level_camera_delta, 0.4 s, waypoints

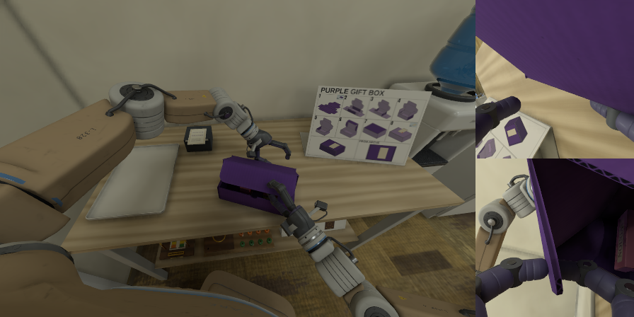R 82 369 264, -53 -12 84, 6 98 18, 0, tips 0 -13 129, 0 4 129. L 151 427 412, 69 70 -17, -66 71 25, 63, tips 0 41 140, 0 -39 141. Base. Head 19 45. Camera 518, 0 71 70, 100 0 0

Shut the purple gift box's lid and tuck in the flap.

R506516520503500499499t500507497i500491494 L500501497499499500499t500499500i500500500 B500500500 E499500
